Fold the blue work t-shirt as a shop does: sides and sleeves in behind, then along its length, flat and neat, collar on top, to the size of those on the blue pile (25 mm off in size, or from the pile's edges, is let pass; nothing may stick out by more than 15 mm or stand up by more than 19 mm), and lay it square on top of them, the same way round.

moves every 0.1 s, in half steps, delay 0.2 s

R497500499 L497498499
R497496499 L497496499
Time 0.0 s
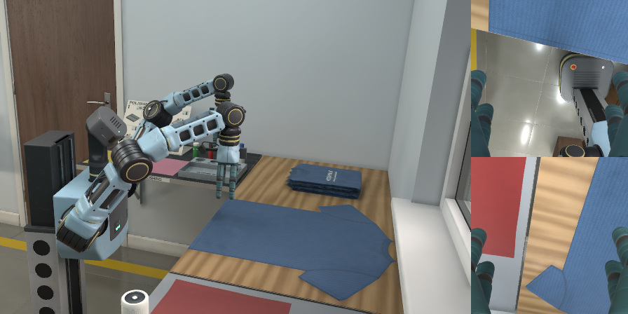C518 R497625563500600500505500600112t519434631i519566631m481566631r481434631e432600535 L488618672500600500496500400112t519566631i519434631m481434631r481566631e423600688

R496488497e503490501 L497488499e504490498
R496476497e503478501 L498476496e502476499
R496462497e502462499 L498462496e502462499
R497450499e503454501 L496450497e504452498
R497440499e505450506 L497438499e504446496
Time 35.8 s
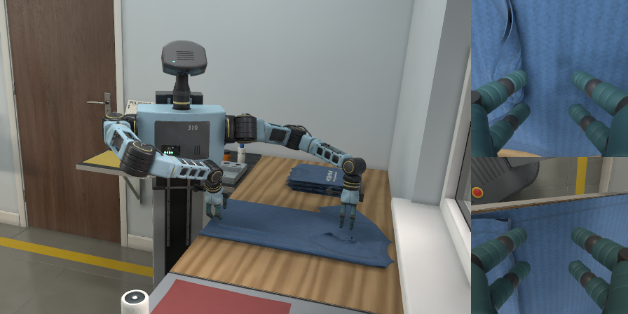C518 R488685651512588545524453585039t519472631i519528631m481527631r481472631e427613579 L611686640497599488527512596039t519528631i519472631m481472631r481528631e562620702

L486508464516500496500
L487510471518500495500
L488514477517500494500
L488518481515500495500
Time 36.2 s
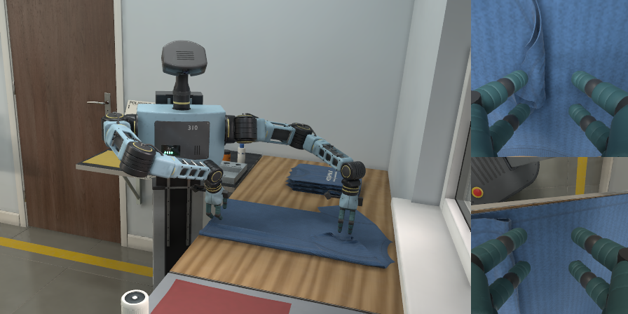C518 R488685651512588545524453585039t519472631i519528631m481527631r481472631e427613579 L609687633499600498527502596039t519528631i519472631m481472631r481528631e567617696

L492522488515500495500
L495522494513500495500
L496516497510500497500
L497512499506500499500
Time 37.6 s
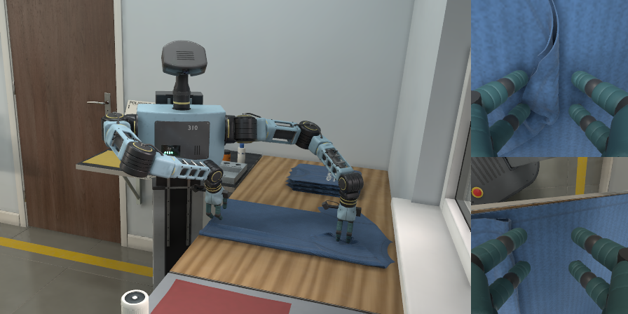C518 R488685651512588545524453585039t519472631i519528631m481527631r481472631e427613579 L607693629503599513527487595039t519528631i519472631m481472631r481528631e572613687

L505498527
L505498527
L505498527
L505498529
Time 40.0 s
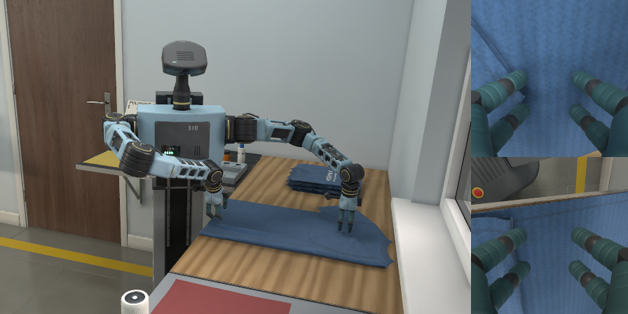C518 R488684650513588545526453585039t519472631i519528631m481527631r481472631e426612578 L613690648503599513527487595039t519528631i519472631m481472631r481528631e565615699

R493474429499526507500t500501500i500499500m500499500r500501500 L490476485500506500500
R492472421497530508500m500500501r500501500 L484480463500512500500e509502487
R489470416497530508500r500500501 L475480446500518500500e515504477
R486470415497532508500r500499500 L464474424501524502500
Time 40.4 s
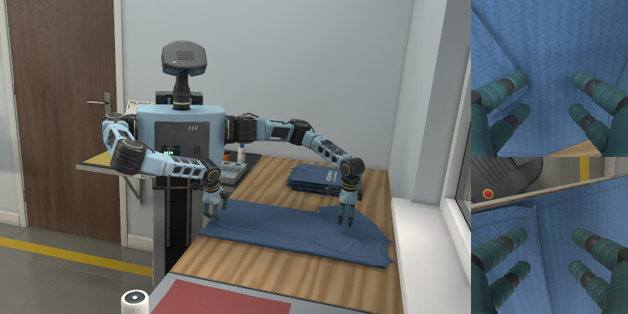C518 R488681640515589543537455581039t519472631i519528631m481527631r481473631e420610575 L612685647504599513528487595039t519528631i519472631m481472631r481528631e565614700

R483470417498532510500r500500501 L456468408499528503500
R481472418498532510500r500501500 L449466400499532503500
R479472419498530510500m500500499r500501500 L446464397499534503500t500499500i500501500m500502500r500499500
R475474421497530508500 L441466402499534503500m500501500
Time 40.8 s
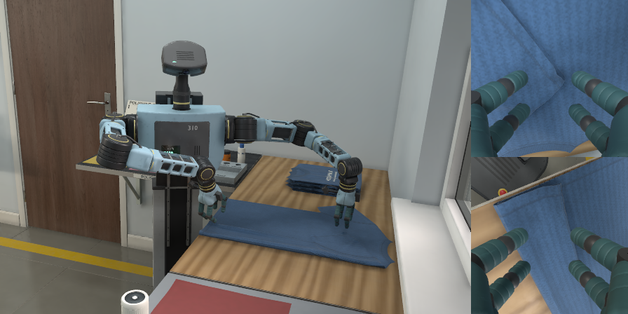C518 R486676626518590539554458573038t519473631i519527631m481528632r481472631e411605572 L606681634504599512541487590039t519528631i519472631m481472631r481528631e568613695

R475474423497530508500m500499499 L438466404499534503500
R471474425497532508500 L436468409497534504500
R468474424497532508500 L435470412497536504500
R467476425497532508500 L433472417497536504500
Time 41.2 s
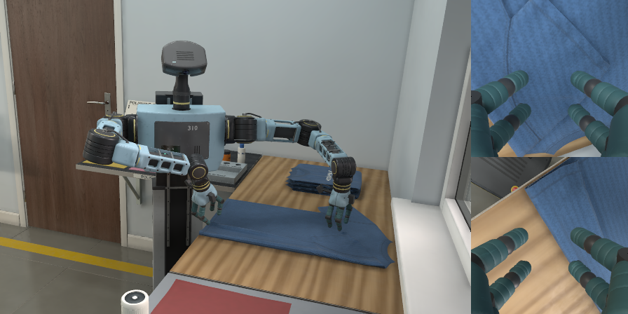C518 R482671612520592534568462562038t519473631i519527631m481527631r481473631e401601570 L597675617506599512559487580038t519527631i519473631m481473631r481527631e573610685

R465476426497530508500t500501500i500499500r500502499 L432472422499536503500
R463478427498530510500r500500499 L429474426499536503500
R459478429498532510500 L427474431499534503500
R457478428498532510500r500499500 L425476435497534504500
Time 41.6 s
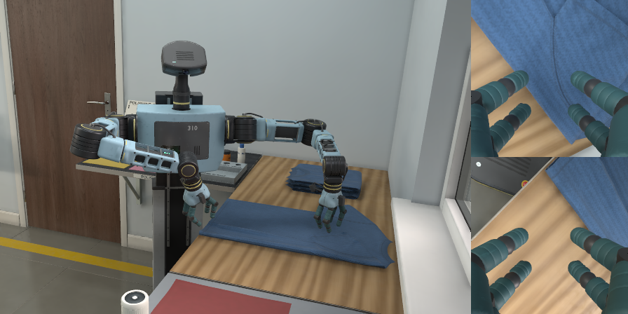C518 R476667599522593530580466549037t519473631i519527631m481527631r481474631e392597570 L586671603506599510574489566037t519527631i519473631m481473631r481527631e576607675

R454480431497532508500i500499500r500500501 L423478440497534504500
R452480432497530508500i500500501 L420480444497536504500
R451482433497530508500i500500501 L419480447499536503500t500499500i500501500m500502500r500499500
R447482435498530510500i500501500 L417482452499536503500m500501500e495478437
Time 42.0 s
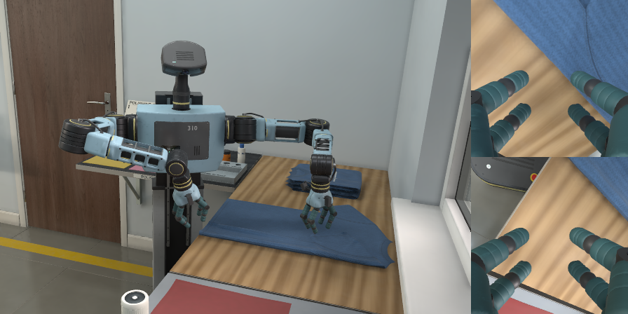C518 R469664586522594525589470533036t519474631i519526631m481527631r481473631e384594571 L573667592506599508586490550037t519527631i519473631m481473631r481527631e578604665

R444482434496532511500i500500499m500499500 L416484457500534504500e494474440
R442482435496532511500 L414484463499534503500
R440484439496532509500 L411484466499534503500
R438484439497532508500 L409486470499536503500
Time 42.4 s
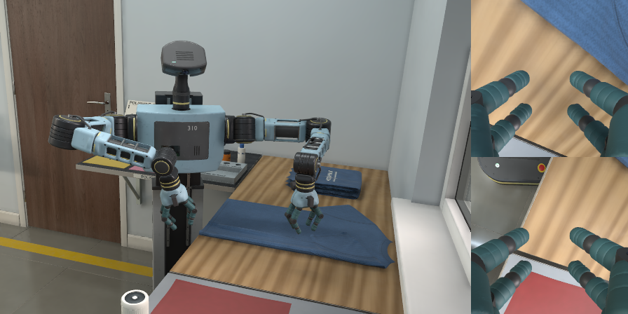C518 R461661575521596520595475517036t519474631i519526631m481527631r481474632e376592573 L559664583506600507595492531036t519526631i519474631m481474631r481526631e577601654

R436486440497530508500r500502499 L408488473498536505500
R434486439498530510500r500501499 L406492478498536505500
R430488441498530510500 L404492483500534504500t500499500i500501500m500502500r500499500
R428488442498532510500i500499500 L402494487499534503500m500501500
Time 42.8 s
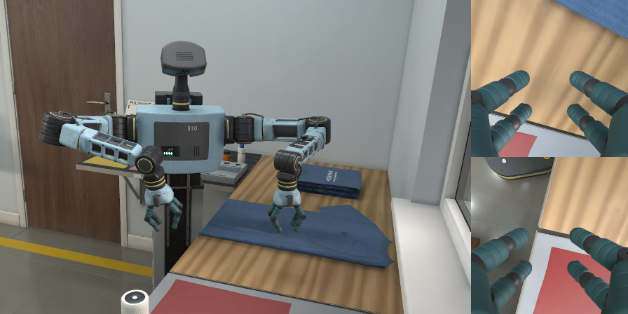C518 R450658564520597515598480499036t519474631i519526631m481526631r481474631e368590576 L544662578506600505599493511036t519526631i519474631m481474631r481526631e576598645

R427488445498532510500i500500501 L400494492499534503500m500500499e474482439
R424490447497532508500t500504499i500495499m500495499r500506499e465494520 L397496496497536504500m500499500
R422490448497532508500t500501500i500500501m500501500r500499500e466492522 L395498501500536504500
R420490448496530509500m500500501r500499500 L393498505498536505500
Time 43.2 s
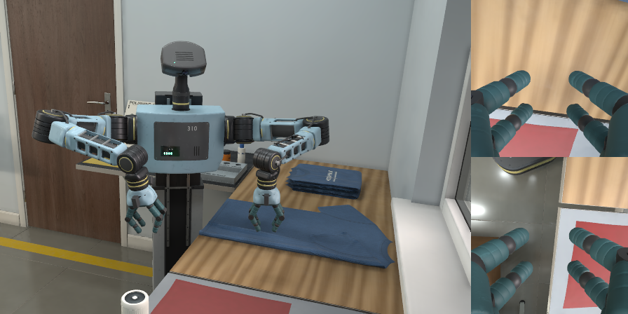C518 R438657554517598511597485481036t519474631i519526631m481526631r481475631e361590580 L528661576506600504599495491034t519525631i519475631m481475631r481526631e572596635

R417492448498530510500i500501501m500501501r500498501 L393500509500534504500
R414490449498532510500 L391502515499534503500
R412492450498532510500 L388502518499534503500t500499500i500501500m500502500r500499500
R410494451496532511500 L387504524498536505500t500499500m500501500
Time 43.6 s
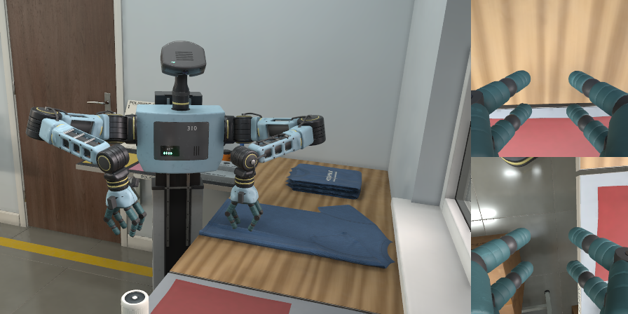C518 R424655545514599507593489464034t519475631i519525632m481525631r481475631e355589584 L510661577504600502595496470034t519525631i519475631m481474631r481526631e566593625

R409494452496530511500 L386504526498536505500t500499500
R406496456498530510500 L384508532500536504500t500501500e434498435
R404496457498532510500 L381508535500534504500t500501500e425494435
R402496458498532510500 L379510541500534504500
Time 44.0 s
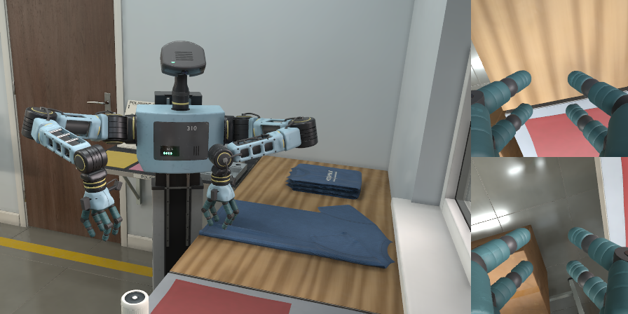C518 R411654538510599504586493450034t519475631i519525632m481525631r481475631e350590587 L493662580503600501588497453033t519524631i519475631m481475631r481525631e558593614

R400496457496532511500t500501500m500499500 L377512544500534504500
R399498459496530511500 L379512548500534504500t500499500
R401498463496530509500 L382512551500534504500
R410498469497526508500 L394512547498530505500
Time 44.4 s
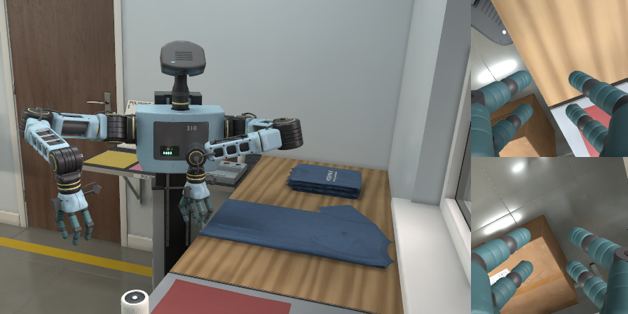C518 R394654530506600502576497435034t519475631i519525632m481525631r481475631e346591590 L473664586502600501577499437033t519525631i519476631m481475631r481525631e544592603

R424498474499522507500e497498504 L410512543497524504500
R446498482498516505500 L434508533499518503500
R467498488498510505500 L458506523499512503500
R484498495 L479502513
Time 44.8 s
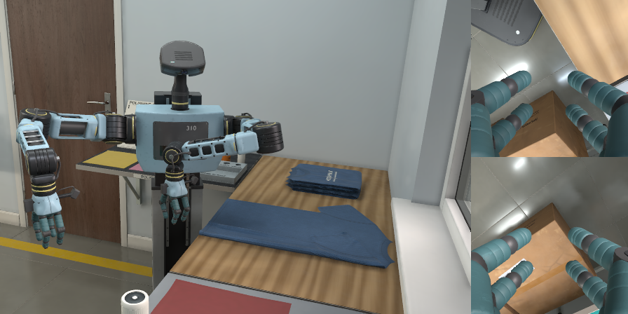C518 R378654524502600500565499424033t519476631i519525632m481524631r481475631e344592592 L454666594501600500565499424032t519524631i519476631m481475631r481525631e528594596

L492500506
hold
hold
hold
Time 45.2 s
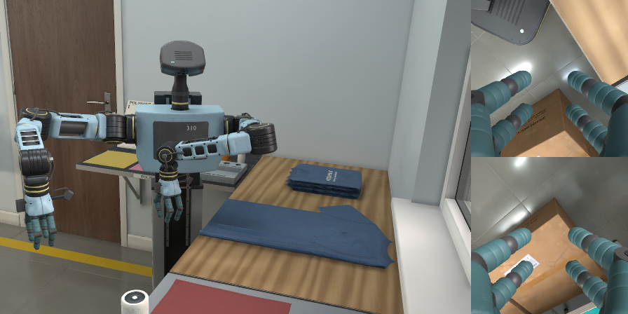C518 R373654522500600500561500421033t519476631i519525632m481524631r481475631e344592592 L448667597500600500561500420032t519524631i519476631m481475631r481525631e523595594

hold
L504500503
R504498503 L506502504
hold
R504498504
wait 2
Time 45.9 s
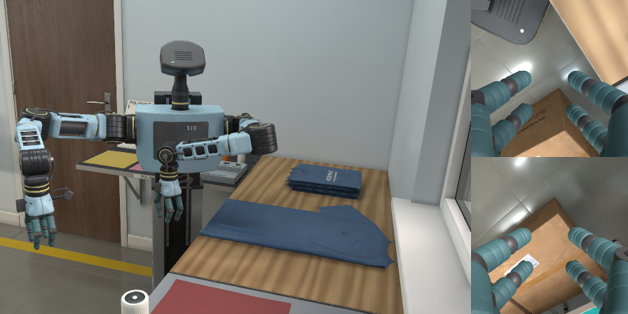C518 R373654522500600500561500421033t519476631i519525632m481524631r481475631e344592592 L449667597500600500561500420032t519524631i519476631m481475631r481525631e523595594

hold
hold
B500500503
B500500507
B500500512
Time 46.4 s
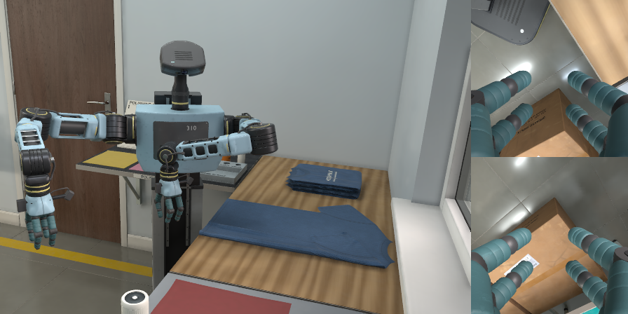C518 R374654522500600500561500421033t519476631i519525632m481524631r481475631e344592593 L449667597500600500561500420032t519524631i519476631m481475631r481525631e523595594

B500500517
B500500523
B500501528
B500501533
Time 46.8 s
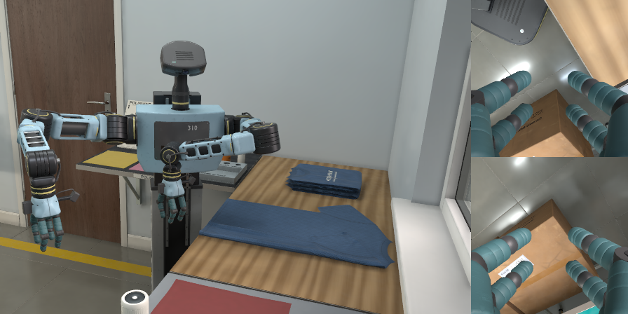C518 R380654519500600500564500423033t519476631i519525632m481524631r481475631e346592589 L451667597500600500564500423032t519524631i519476631m481475631r481525631e526595597

B500500537
B500500542
B500501546
R501498502 L501498502 B500501551
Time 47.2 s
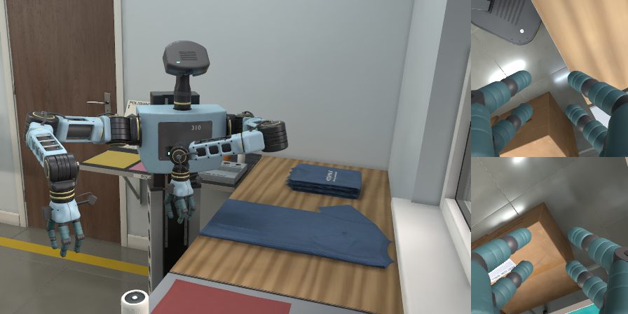C518 R395654513499600500572500430033t519476631i519525632m481524631r481475631e354592580 L459667598500600500571500430032t519524631i519476631m481475631r481525631e532595605

B500500555
B500500559
B500501563
B500501567
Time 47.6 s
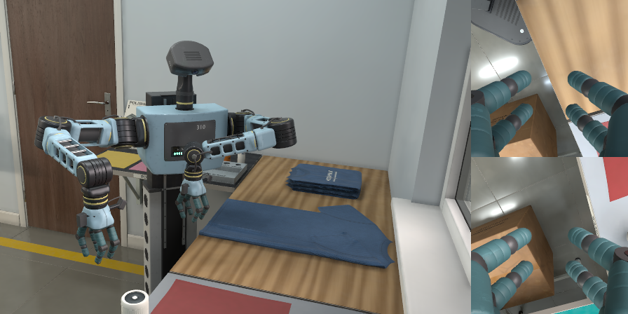C518 R420654507500600500582500442033t519476631i519525632m481524631r481475631e368592567 L470667600500600500581500442032t519524631i519476631m481475631r481525631e541595618

B500501570
B500501572
B500501575
B500501578
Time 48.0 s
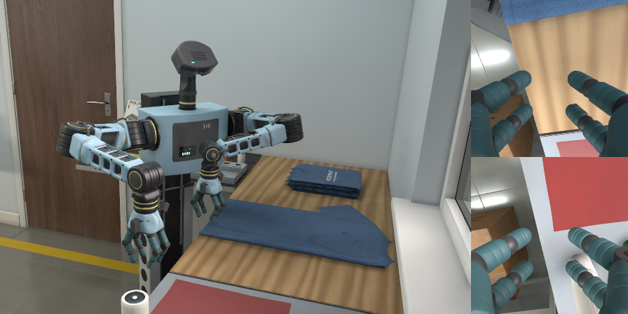C518 R453654505500600500592500460033t519476631i519525632m481524631r481475631e390592553 L483667606500600500591500459032t519524631i519476631m481475631r481525631e549595637

B500501581
B500501583
B500501584
B500501586
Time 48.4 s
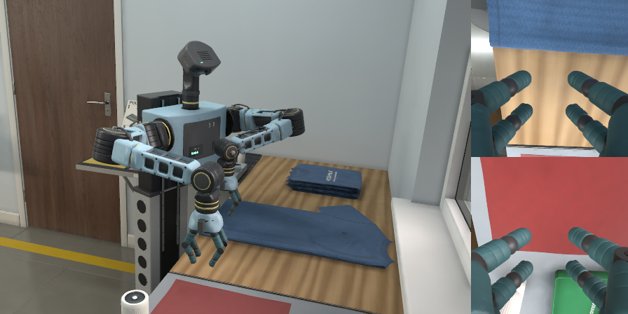C518 R491654510500600500598500482033t519476631i519525632m481524631r481475631e418592543 L497667616500600500598500482032t519524631i519476631m481475631r481525631e553595661

B500501587
B500501588
B500501588
B500501589
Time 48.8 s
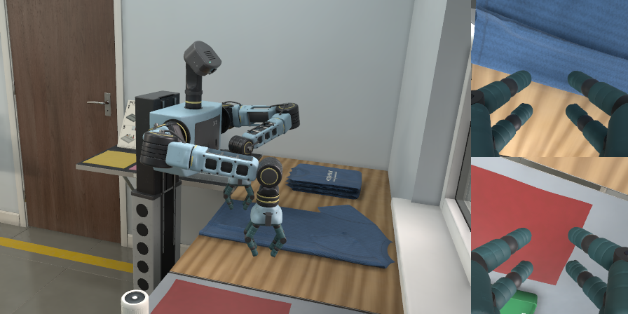C518 R530654526500600500600500508033t519476631i519525632m481524631r481475631e450592540 L508667630500600500600500507032t519524631i519476631m481475631r481525631e552595688

B500501589
B500501588
B500501587
B500501586
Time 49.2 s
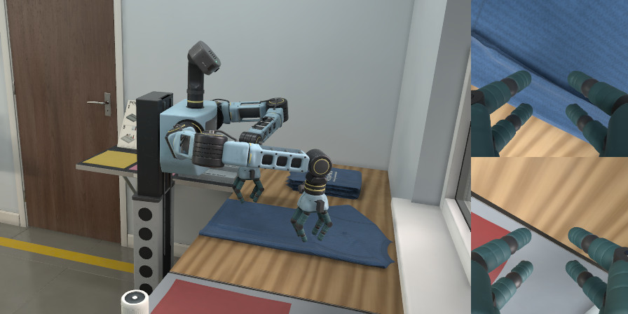C518 R564654553500600500594500534033t519476631i519525632m481524631r481475631e484592545 L516667647500600500594500533032t519524631i519476631m481475631r481525631e543595715

B499501585
B499501584
B500501582
B501501579
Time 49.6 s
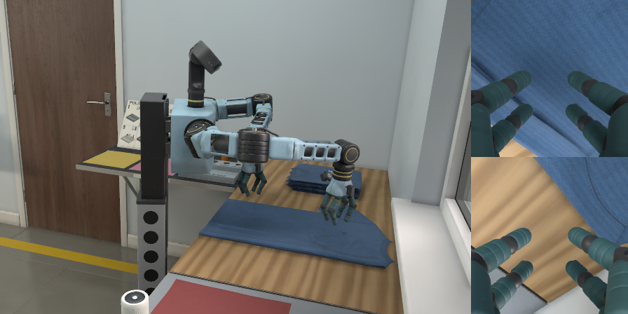C518 R589654586500600500583500556033t519476631i519525632m481524631r481475631e514592558 L520667665500600500583500556032t519524631i519476631m481475631r481525631e528595737

R498498501 B500501577
B500501575
B500501572
B500501568
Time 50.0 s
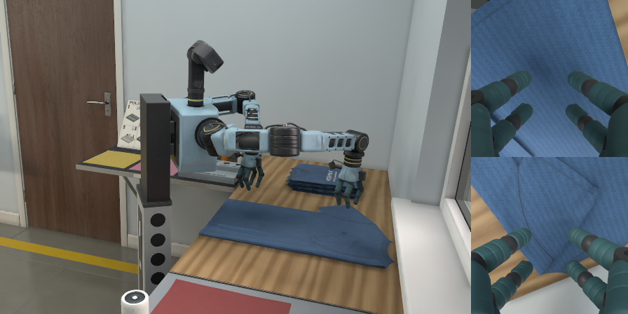C518 R604654617500600500569500572033t519476631i519525632m481524631r481475631e538592577 L519667680500600500570500572032t519524631i519476631m481475631r481525631e510595755

B500501564
B500501561
B500500557
B500500553
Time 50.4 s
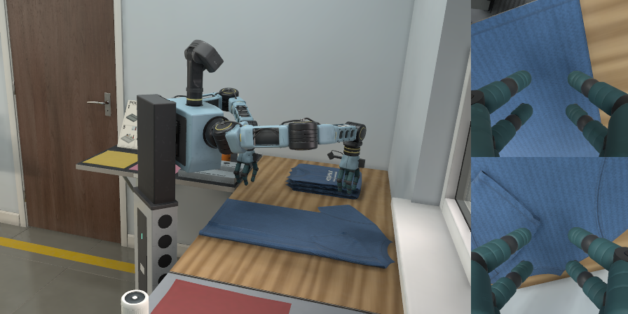C518 R611654654500600500551500586033t519476631i519525632m481524631r481475631e555592598 L514667696501600500552500586032t519524631i519476631m481475631r481525631e491595766

B500501549
B500501545
B500500540
B500500535
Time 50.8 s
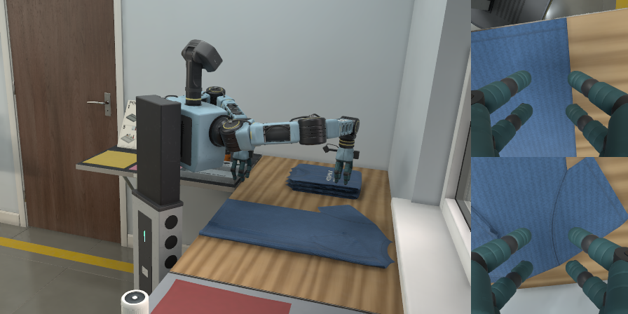C518 R611654679500600500537500593033t519476631i519525632m481524631r481475631e565592616 L509667706500600500538500593032t519524631i519476631m481475631r481525631e475595771

B500501530
B500501526
B500500521
B500500515
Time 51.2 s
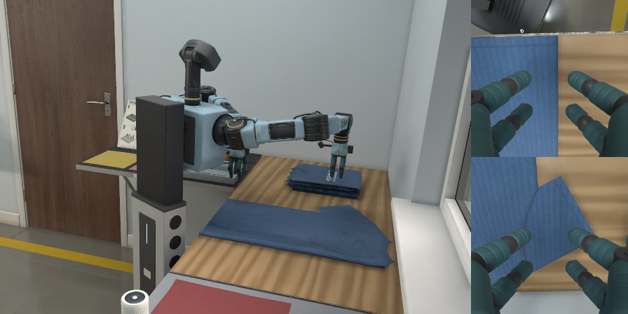C518 R609654695500600500528500596033t519476631i519525632m481524631r481475631e570592629 L505667712500600500528500596032t519524631i519476631m481475631r481525631e464595773

B500500510
hold
hold
hold
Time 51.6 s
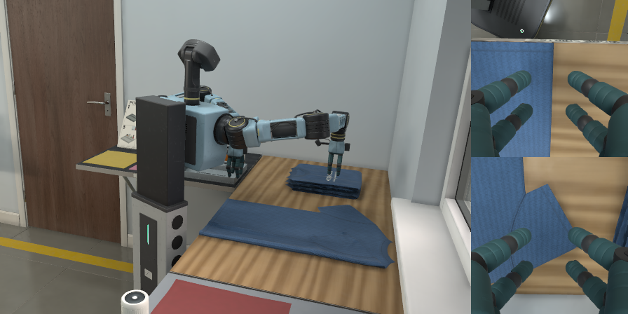C518 R608654702500600500524500597033t519476631i519525632m481524631r481475631e572592635 L503667714501600500524500597032t519524631i519476631m481475631r481525631e458595774

hold
R500506500 L497504499
R505514502 L496510497
R517532503 L496520493
R527548504 L495530491
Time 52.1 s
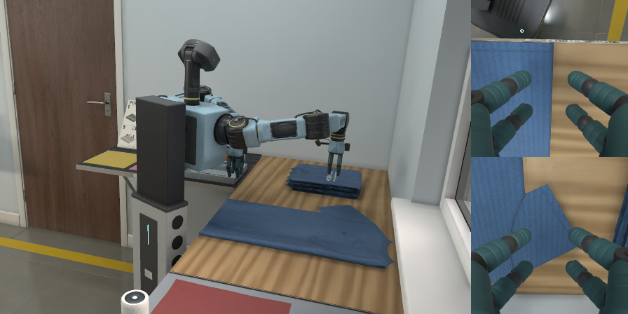C518 R608654702500600500524500597033t519476631i519525632m481524631r481475631e572592635 L503667714501600500524500597032t519524631i519476631m481475631r481525631e458595774

R534562505 L496538488
R537570506 L496544488
R538574505 L495546487
R538574505502502499500 L495546487
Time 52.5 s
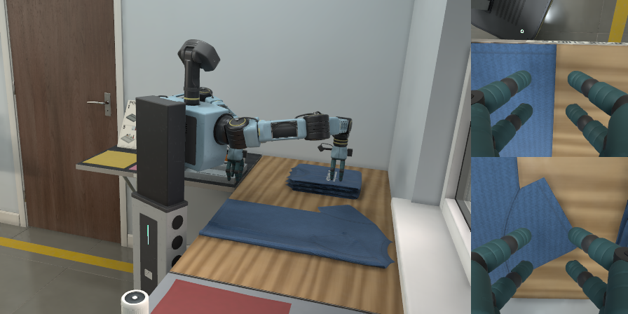C518 R612660703500600500524500597033t519476631i519525632m481524631r481475631e573594638 L503671713500600500525500597032t519524631i519476631m481475631r481525631e460597773

R541574506 L494546488
R539574507 L495546487
R538572505 L494544488500502500500
R534566505 L495540489
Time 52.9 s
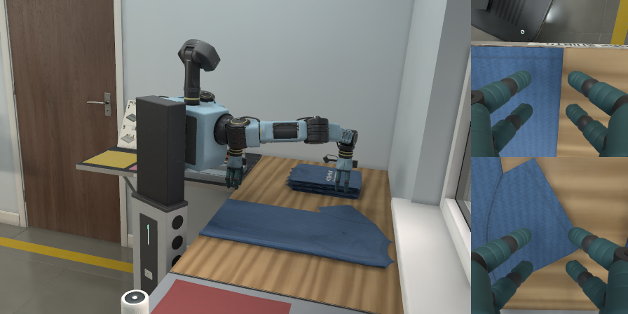C518 R620674704500600500524500597033t519476631i519525632m481524631r481475631e574599646 L503679711500600500524500597032t519524631i519476631m481475631r481525631e462602772

R527550504 L495532491
R517534503 L496522493
R507516501
R502506499
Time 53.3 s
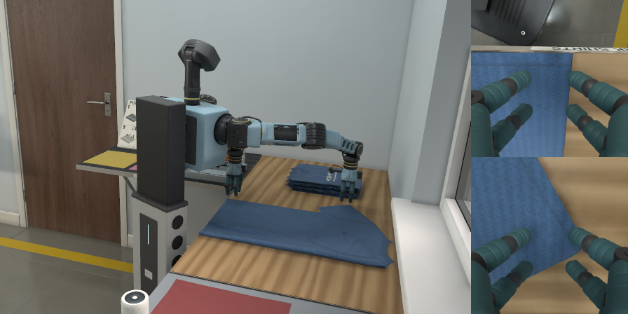C518 R626686705499600500525500597033t519476631i519525632m481524631r481475631e573607654 L502687709500600500525500597032t519524631i519476631m481475631r481525631e464606770

hold
hold
hold
R497502499 L497504499
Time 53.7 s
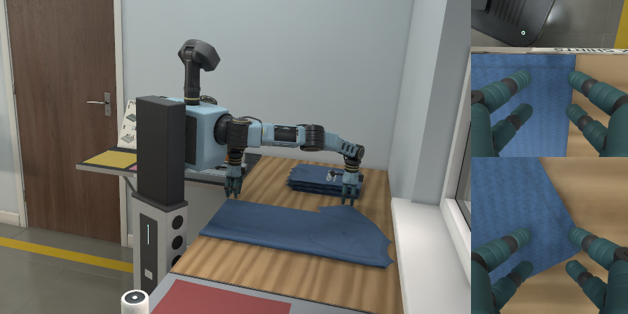C518 R628688705500600500525500597033t519476631i519525632m481524631r481475631e573609657 L502688709500600500525500597032t519524631i519476631m481475631r481525631e464607769

R497506499 L496508500
R499514498 L496516500
R502520499 L496522500
R502524499 L496524500e503510496
R502522499 L494524501e503508496
